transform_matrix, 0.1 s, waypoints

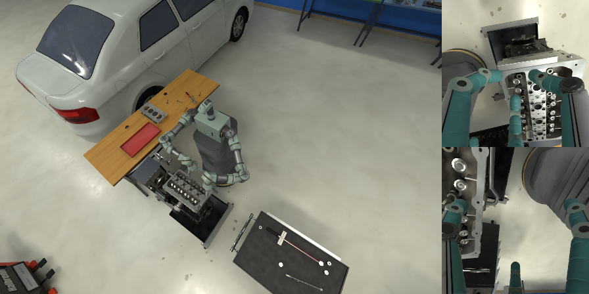R 419 75 988, -12 8 -99, -96 25 14, 142, tips 0 -80 147, 71 41 147, -71 41 147. L 515 291 1013, 18 0 -98, 92 35 17, 44, tips 0 30 147, 26 -15 146, -26 -15 147. Base. Camera 748 730 2515, -36 -34 -87, -57 82 -9
right matrix: -0.261 -0.958 -0.118 0.419 -0.964 0.252 0.084 0.075 -0.051 0.136 -0.989 0.988; gripper: 0.142; thumb: 0.000 -0.080 0.147; index: 0.071 0.041 0.147; middle: -0.071 0.041 0.147
left matrix: -0.341 0.923 0.177 0.515 0.938 0.346 0.002 0.291 -0.060 0.167 -0.984 1.013; gripper: 0.044; thumb: 0.000 0.030 0.147; index: 0.026 -0.015 0.146; middle: -0.026 -0.015 0.147
base: 0.000 0.000 0.000

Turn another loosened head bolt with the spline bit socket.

right matrix: -0.257 -0.958 -0.126 0.420 -0.965 0.248 0.084 0.074 -0.049 0.143 -0.989 0.987; thumb: 0.000 -0.081 0.147; index: 0.070 0.040 0.147
left matrix: -0.341 0.923 0.176 0.516 0.938 0.346 0.001 0.291 -0.060 0.166 -0.984 1.012; gripper: 0.045; index: 0.027 -0.015 0.146; middle: -0.026 -0.016 0.146
